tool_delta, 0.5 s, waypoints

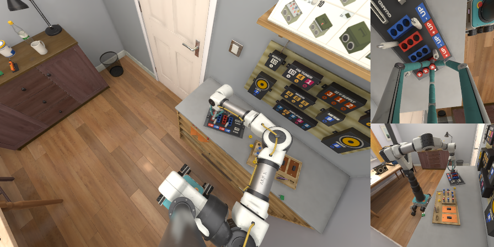R 211 979 487, -3 100 -1, -99 -3 -14, 13, tips 0 -13 200, 11 7 200, -12 6 199. Base. Camera 1047, 0 92 40, 100 0 0

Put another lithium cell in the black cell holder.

R500500500500500500509t500496500i504502500m497502500 B500500500
